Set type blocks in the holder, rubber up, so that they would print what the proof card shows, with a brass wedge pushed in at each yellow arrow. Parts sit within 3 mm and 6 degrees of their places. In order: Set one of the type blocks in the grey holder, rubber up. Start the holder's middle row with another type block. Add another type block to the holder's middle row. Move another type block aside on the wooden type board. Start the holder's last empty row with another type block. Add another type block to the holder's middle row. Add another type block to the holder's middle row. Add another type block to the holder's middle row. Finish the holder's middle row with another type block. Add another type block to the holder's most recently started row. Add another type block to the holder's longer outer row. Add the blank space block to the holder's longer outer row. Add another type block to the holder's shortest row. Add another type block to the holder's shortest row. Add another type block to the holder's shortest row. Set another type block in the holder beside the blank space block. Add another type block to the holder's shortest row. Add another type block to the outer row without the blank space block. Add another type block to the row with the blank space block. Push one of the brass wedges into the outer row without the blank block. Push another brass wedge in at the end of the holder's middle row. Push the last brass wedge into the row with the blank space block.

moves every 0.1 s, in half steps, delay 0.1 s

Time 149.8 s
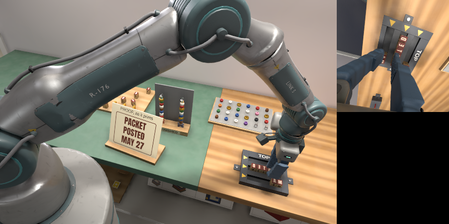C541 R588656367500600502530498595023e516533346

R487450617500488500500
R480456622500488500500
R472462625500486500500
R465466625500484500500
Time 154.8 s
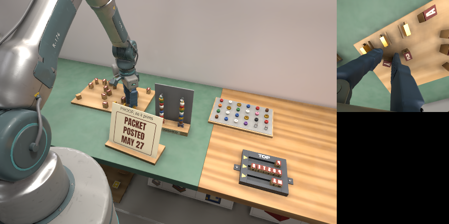C541 R463666461500600500452500588026e450525406

R497498496500500500500
hold
hold
R498496499
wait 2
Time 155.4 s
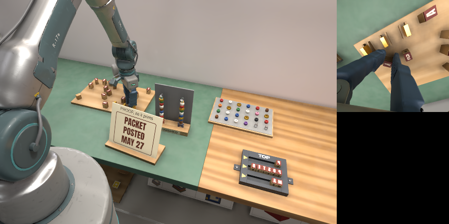C541 R463666461500600500452500588019e449525406

hold
R499478497
R499458497
R501440498
R507438499
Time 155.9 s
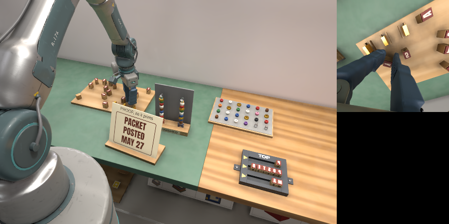C541 R463662461500600500452500588019e449522404

R533442507500504500500
R561450513502506501500
R594456515502508501500
R619460515502510501500
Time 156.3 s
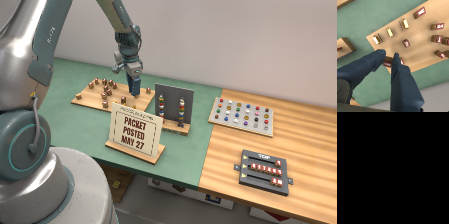C541 R470651463500600500454500589019e452517400

R631464508502514501500
R633470500503514499500
R633472492503516499500
R633474484503518499500
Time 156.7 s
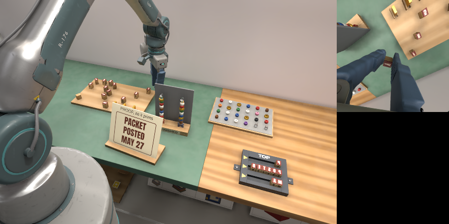C541 R496644465499600502462498592019e465519396

R632476474504520500500
R629480464504520499500
R625482452504520499500
R623484444502520499500
